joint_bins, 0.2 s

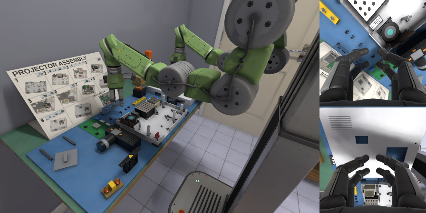R joints 9 -25 88 49 122 145 -69, 472 -257 129, 1 0 -100, -100 -4 -1, 14, tips 18 -15 146, 18 15 146, -18 16 146, -18 -15 146. L joints -3 0 73 32 50 -133 7, 555 170 104, -1 -1 -100, -71 70 0, 18, tips 18 17 146, 18 -17 147, -18 -17 147, -18 16 146. Torso joints 692. Base. Camera 50 623 506, 43 -73 -53, -84 -55 6

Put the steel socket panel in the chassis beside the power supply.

128 128 128 128 128 128 128 29 128 128 128 128 128 128 128 128 128 128 128 128 124 165 108 100 116 146 179 35 128 128 128 128 128 128 128 128 128 128 128 128 128 128 128 128
